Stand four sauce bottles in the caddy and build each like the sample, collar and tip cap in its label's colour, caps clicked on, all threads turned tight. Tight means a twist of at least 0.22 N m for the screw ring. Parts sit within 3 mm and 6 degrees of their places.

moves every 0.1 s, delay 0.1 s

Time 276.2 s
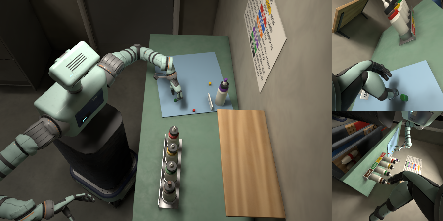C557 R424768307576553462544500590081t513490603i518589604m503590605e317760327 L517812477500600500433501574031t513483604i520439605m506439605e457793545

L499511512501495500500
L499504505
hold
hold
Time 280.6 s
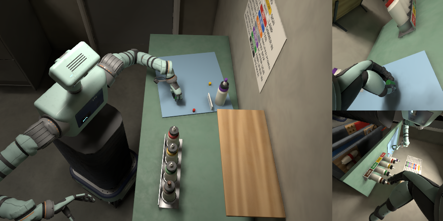C557 R424768307576553462545500590081t513490603i518589604m503590605e317760327 L518813473500600501434500575008t513472604i520453605m506451605e462793543

L500460467499505500500t500487496i499506498m499507497e543469494
L498462465500504500500t501486496e543468489
L497462463499504500500
L496464461499504500500m500509496
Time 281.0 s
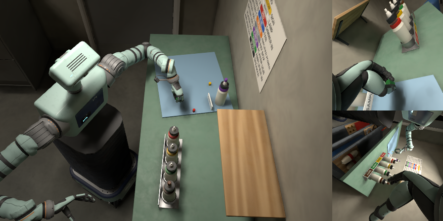C557 R425768307576553462545500590081t513490603i518589604m503590605e317760327 L518796458500600501439499580006t513471604i520455605m505450605e481777539

L495466460499504500500
L494467459e537471470
L494469458498502500500e535480463
L493471456498502500500t499487495e534485457
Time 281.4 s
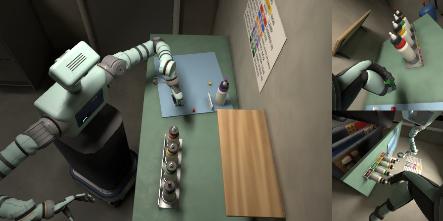C557 R424768307576553462545500590081t513490603i518589604m503590605e317760327 L516781438501600501443499582006t514471604i520455605m505451605e498763525

L492473455499502500500e532488452
L491475454e529491448
L491477453
L490480452
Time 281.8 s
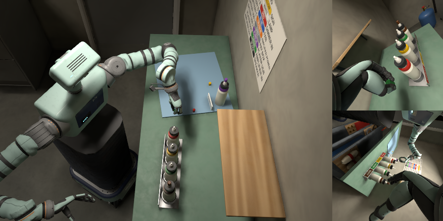C557 R424768307576553462545500590081t513490603i518589604m503590605e317760327 L513771420500600501444499583006t513471604i520455605m505450605e510757503

L490482451499500500500
L491485450499499500500
L491488450498499500500e504494444
L492491449498498500500e500497445
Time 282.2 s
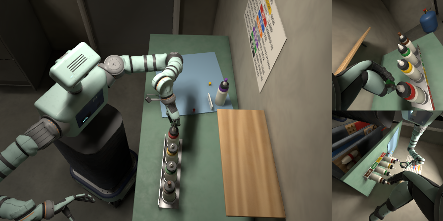C557 R424768306576553462545500590081t513490603i518589604m503590605e317760327 L509764395500600501443499582006t513471604i520455605m505450605e514751479

L493495449499497500500e496497446
L495499449499497499500
L497503449499497499500
L500508452499497499500
